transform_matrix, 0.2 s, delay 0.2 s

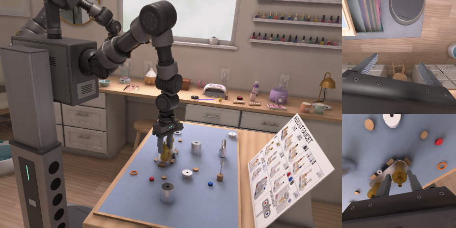R 36 -594 77, 0 0 -100, -97 24 0, 43. L 456 -20 299, 0 0 -100, 0 100 0, 110. Base. Camera -862 -1024 619, 85 39 -36, 44 -90 6
right matrix: -0.244 -0.970 0.003 0.036 -0.970 0.244 0.004 -0.594 -0.004 -0.002 -1.000 0.077; gripper: 0.043
left matrix: -1.000 0.000 -0.001 0.456 0.000 1.000 0.001 -0.020 0.001 0.001 -1.000 0.299; gripper: 0.110
base: 0.000 0.000 0.000

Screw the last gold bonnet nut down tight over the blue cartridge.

right matrix: 0.605 -0.796 0.005 0.036 -0.796 -0.605 0.003 -0.595 0.000 -0.006 -1.000 0.077
